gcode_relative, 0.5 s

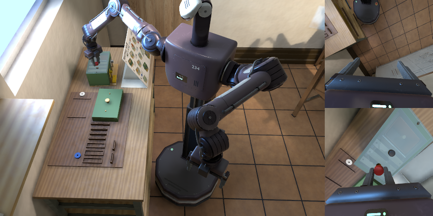R 18 -746 1038, 0 0 -100, -98 18 0, 27. L 545 286 1404, 0 0 -100, 0 100 0, 110. Base. Camera 966 382 2266, -53 -34 -77, -53 85 -1

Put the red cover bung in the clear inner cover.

T1 G91 G1 X1.7 Y0.8 Z-23.5 A0.1 B0.0 C-0.5 S19.0
